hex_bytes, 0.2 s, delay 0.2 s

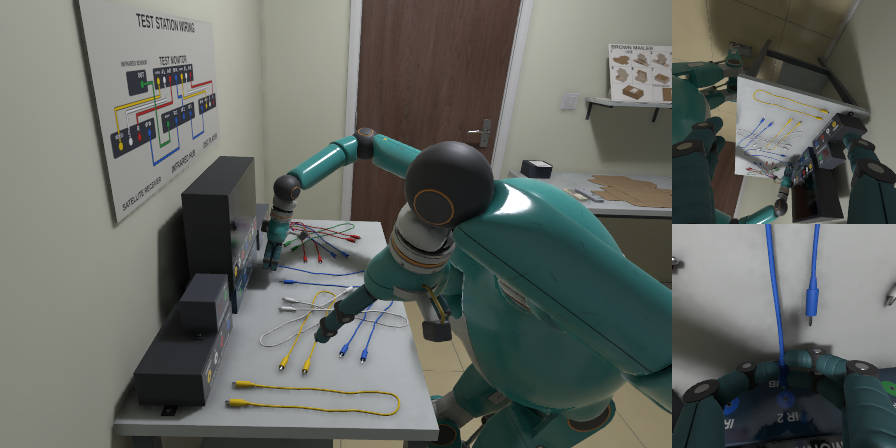R -164 579 1058, -20 98 -7, 2 -6 -100, 4, tips 0 -12 129, 12 8 130, -12 10 131. L 70 314 434, -12 90 41, -97 -1 -26, 126, tips 0 75 145, 12 -74 147, -12 -74 147. Base. Camera 613, 1 38 92, 100 -4 0

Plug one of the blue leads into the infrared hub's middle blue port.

800800800800800800FFF800800800800800800800800800800800800800800800000800800800800800800800800800800800800
